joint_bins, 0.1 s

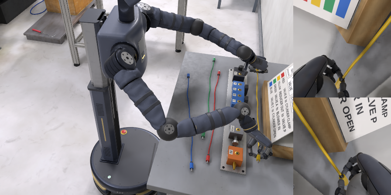R joints 50 31 -42 74 8 -79 18, 684 -372 37, -4 -54 -84, 100 -8 0, 2, tips 19 34 106, 18 59 107, 6 44 63, -10 42 56, -22 42 51. L joints 69 23 -76 63 24 -72 32, 731 243 38, 5 53 -85, -100 8 -1, 3, tips 18 -34 106, 18 -59 107, 6 -44 63, -10 -42 56, -22 -41 51. Torso joints 703. Base. Camera 370 -1160 1057, -15 72 -68, 98 19 -1

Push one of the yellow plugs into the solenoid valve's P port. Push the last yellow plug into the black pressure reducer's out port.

129 133 127 142 127 115 126 0 128 129 128 128 127 127 128 128 128 128 128 128 128 128 128 131 135 126 146 127 115 130 0 128 126 127 128 130 127 128 128 128 128 128 128 128 128 128 129 128 128 128
